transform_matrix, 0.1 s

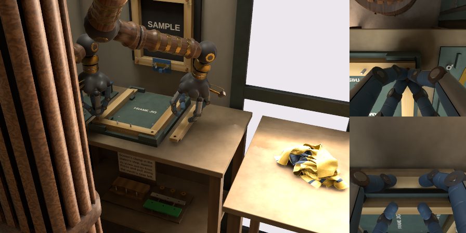R 616 -99 64, -3 26 -97, -77 61 18, 62, tips 0 -41 179, 40 0 179, 0 41 178, -41 0 179. L 431 217 80, 0 0 -100, -78 63 0, 5, tips 0 12 178, 12 0 179, 0 -13 179, -12 0 179. Base. Camera -626 -723 895, 75 41 -52, 48 -88 -1
right matrix: -0.636 -0.771 -0.027 0.616 -0.750 0.609 0.258 -0.099 -0.182 0.185 -0.966 0.064; gripper: 0.062; thumb: 0.000 -0.041 0.179; index: 0.040 0.000 0.179; middle: 0.000 0.041 0.178; ring: -0.041 0.000 0.179
left matrix: -0.630 -0.776 -0.001 0.431 -0.776 0.630 -0.004 0.217 0.004 -0.001 -1.000 0.080; gripper: 0.005; thumb: 0.000 0.012 0.178; index: 0.012 0.000 0.179; middle: 0.000 -0.013 0.179; ring: -0.012 0.000 0.179
base: 0.000 0.000 0.000

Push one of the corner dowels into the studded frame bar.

right matrix: -0.636 -0.771 -0.027 0.616 -0.750 0.609 0.258 -0.098 -0.183 0.185 -0.966 0.064; index: 0.041 0.000 0.178; ring: -0.041 0.000 0.178
left matrix: -0.630 -0.776 -0.002 0.430 -0.776 0.630 0.002 0.218 -0.001 0.003 -1.000 0.087; gripper: 0.006; thumb: 0.000 0.013 0.178; index: 0.013 0.000 0.178; ring: -0.013 0.000 0.178
